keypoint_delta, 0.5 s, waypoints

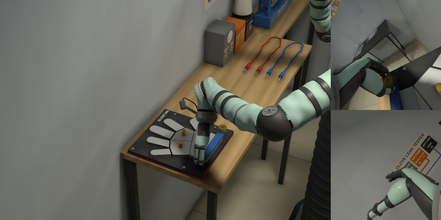R 293 614 1604, -90 -17 -41, -42 5 91, 81, tips 13 -10 103, 18 89 104, 3 89 105. L 84 1048 1143, 0 100 -1, 14 1 99, 21, tips 13 -22 104, 20 -55 105, 5 -55 105. Base. Camera 1096, -1 60 80, 100 2 0

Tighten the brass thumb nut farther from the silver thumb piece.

R500500500 L499501500486500505517500494t500503500i500496500m500497500 B500500500
